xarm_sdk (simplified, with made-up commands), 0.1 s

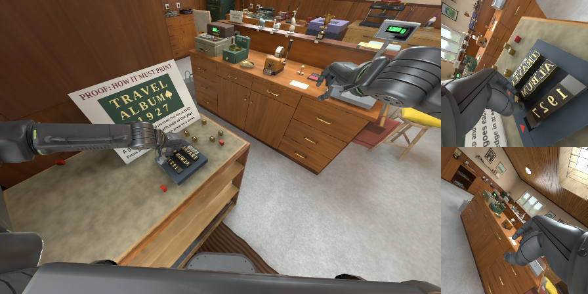R 545 -267 316, 47 0 -88, 88 0 47, 19, tips 12 18 104, 13 61 105, 6 37 63, -9 34 55, -18 33 50. L 505 210 54, 13 22 -97, -76 64 5, 9, tips 13 -24 104, 13 -53 105, 6 -38 52, -8 -35 47, -18 -35 43. Base. Camera 131 3 535, 65 3 -76, 5 -100 0
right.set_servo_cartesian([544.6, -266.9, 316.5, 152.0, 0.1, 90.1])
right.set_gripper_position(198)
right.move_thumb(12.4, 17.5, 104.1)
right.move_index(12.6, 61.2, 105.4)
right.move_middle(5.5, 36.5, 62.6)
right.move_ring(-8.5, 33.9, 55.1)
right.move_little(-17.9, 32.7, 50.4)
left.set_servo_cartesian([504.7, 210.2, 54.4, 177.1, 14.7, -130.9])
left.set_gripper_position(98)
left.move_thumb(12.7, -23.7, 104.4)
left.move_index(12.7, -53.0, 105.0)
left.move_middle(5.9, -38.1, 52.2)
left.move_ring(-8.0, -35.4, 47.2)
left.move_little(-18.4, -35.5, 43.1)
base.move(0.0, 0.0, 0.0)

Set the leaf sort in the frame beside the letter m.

right.set_servo_cartesian([544.7, -266.8, 316.3, 152.0, 0.1, 90.1])
right.set_gripper_position(201)
right.move_thumb(12.5, 17.4, 104.1)
right.move_index(12.3, 61.4, 105.3)
right.move_middle(5.5, 36.6, 62.7)
right.move_ring(-8.6, 33.9, 55.3)
right.move_little(-17.2, 32.9, 50.0)
left.set_servo_cartesian([501.5, 208.0, 49.8, 179.0, 14.5, -130.5])
left.set_gripper_position(0)
left.move_thumb(13.7, -38.4, 100.3)
left.move_index(14.8, -39.0, 100.3)
left.move_middle(5.9, -38.1, 52.1)
left.move_ring(-8.1, -35.5, 47.0)
left.move_little(-18.2, -35.5, 43.1)
base.move(0.0, 0.2, 0.0)
